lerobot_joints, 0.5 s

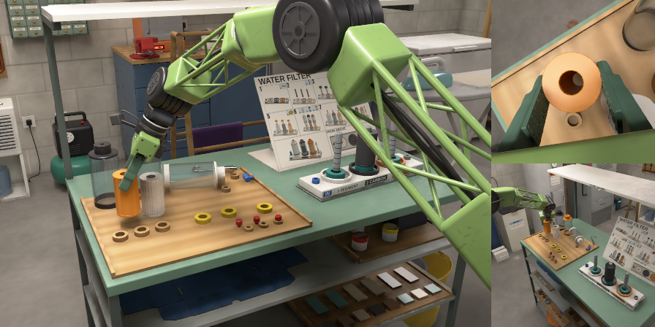R joints -20 49 69 34 50 -78, 1006 451 121, 11 49 -86, 98 -21 0, 54. Torso joints 546. Base. Camera -68 567 592, 86 -34 -38, -36 -93 0
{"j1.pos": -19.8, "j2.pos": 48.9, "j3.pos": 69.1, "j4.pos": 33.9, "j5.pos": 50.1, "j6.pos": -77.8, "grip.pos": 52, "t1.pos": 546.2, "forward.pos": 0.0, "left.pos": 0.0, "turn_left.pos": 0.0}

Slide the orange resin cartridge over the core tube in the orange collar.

{"j1.pos": -15.2, "j2.pos": 39.5, "j3.pos": 85.2, "j4.pos": 36.0, "j5.pos": 41.6, "j6.pos": -75.6, "grip.pos": 42, "t1.pos": 546.1, "forward.pos": -0.1, "left.pos": 0.1, "turn_left.pos": 0.0}
